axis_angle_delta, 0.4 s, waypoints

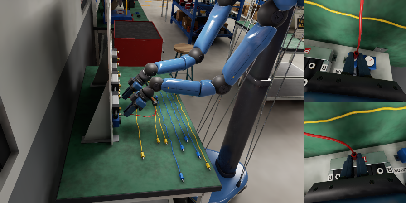R 662 -45 77, 64 -1 -77, 0 100 -1, 13. L 662 128 79, 64 0 -76, 0 100 0, 13. Base. Camera 729 1107 783, -17 -83 -54, -99 15 7

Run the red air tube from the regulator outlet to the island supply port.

right position: 1.9 0.0 0.1; gripper: 0.0
left position: 1.9 0.0 0.0; gripper: 0.0
base: 0.0 0.0 0.0
